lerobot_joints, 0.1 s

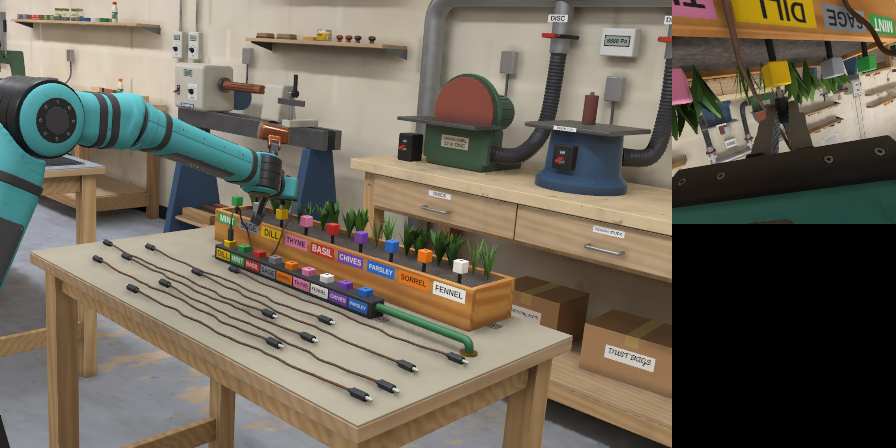R joints 1 20 89 78 25 -88, 1030 70 157, 84 39 -38, -42 91 0, 13. Camera -398 -1068 505, 81 55 -22, 57 -82 6
{"j1.pos": 1.3, "j2.pos": 20.0, "j3.pos": 89.0, "j4.pos": 78.4, "j5.pos": 24.9, "j6.pos": -87.9, "grip.pos": 11}

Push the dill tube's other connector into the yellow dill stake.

{"j1.pos": 1.4, "j2.pos": 20.4, "j3.pos": 89.8, "j4.pos": 80.7, "j5.pos": 24.7, "j6.pos": -90.5, "grip.pos": 0}
